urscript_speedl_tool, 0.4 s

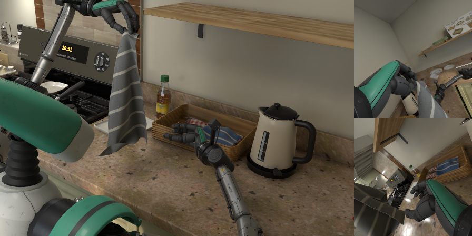R 8 533 1050, -91 9 41, 41 1 91, 45, tips 15 17 125, 21 77 126, 4 76 126, -12 77 122, -27 79 109. L -128 234 1078, 55 72 -42, -72 67 20, 0, tips 14 -46 121, 22 -58 125, 4 -55 123, -13 -53 122, -27 -55 110. Base. Camera 1638, 2 42 91, 100 -4 0

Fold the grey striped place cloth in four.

speedl(in_tool([-0.009, -0.020, -0.009, -0.35, 0.00, 0.04]), a=5) # right
rq_move(136) # right
set_thumb([0.000, 0.000, 0.000]) # right
set_index([0.000, 0.000, 0.000]) # right
set_middle([0.000, 0.000, 0.000]) # right
set_ring([0.000, 0.000, 0.000]) # right
set_little([0.000, 0.000, 0.000]) # right
speedl(in_tool([-0.029, -0.007, 0.000, 0.00, 0.00, 0.00]), a=5) # left
rq_move(255) # left
set_thumb([0.000, 0.000, 0.000]) # left
set_index([0.000, 0.000, 0.000]) # left
set_middle([0.000, 0.000, 0.000]) # left
set_ring([0.000, 0.000, 0.000]) # left
set_little([0.000, 0.000, 0.000]) # left
set_base([0.000, 0.000, 0.000])
